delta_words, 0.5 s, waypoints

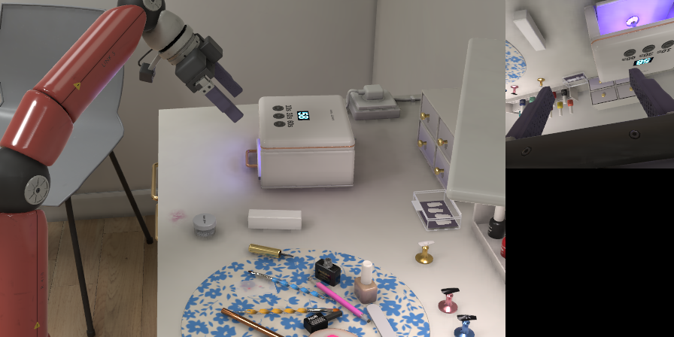R -42 566 1229, 65 76 2, -3 -1 100, 90. Camera 752, -1 50 87, 100 2 0

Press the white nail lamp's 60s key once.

done
